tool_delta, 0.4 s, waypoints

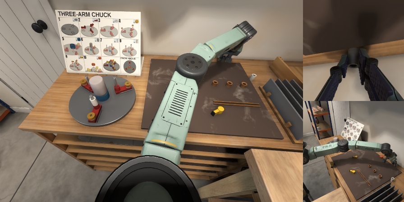R 439 447 704, 20 82 54, -94 0 35, 21. Camera 1337, 0 78 63, 100 0 0

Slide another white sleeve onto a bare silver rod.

R498531446497500496491
